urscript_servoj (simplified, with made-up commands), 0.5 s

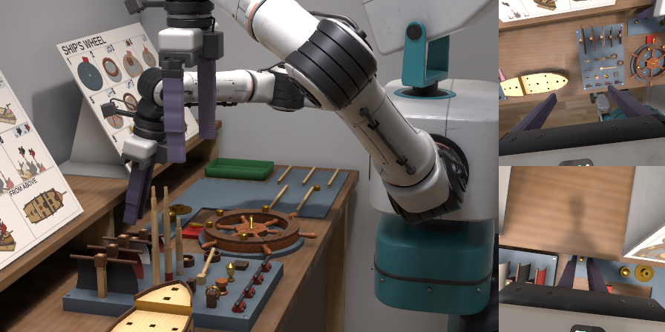R joints 97 4 -87 58 -97 89 -125, 606 -10 57, 23 0 -97, -1 -100 0, 24. L joints 155 46 -122 90 132 -110 39, 380 290 289, 0 0 -100, 0 -100 0, 128. Torso joints 214. Base. Camera 0 1392 584, 25 -93 -27, -97 -26 -1
right: servoj([1.6970, 0.0675, -1.5230, 1.0178, -1.6871, 1.5483, -2.1864])
right: rq_move(207)
left: servoj([2.7095, 0.8068, -2.1209, 1.5744, 2.3031, -1.9148, 0.6820])
left: rq_move(0)
set_torso([0.214])
set_base([0.000, 0.000, 0.0000])

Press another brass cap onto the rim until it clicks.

right: servoj([1.6863, 0.0782, -1.5289, 1.0412, -1.6967, 1.5332, -2.1728])
set_base([0.000, 0.000, 0.0003])
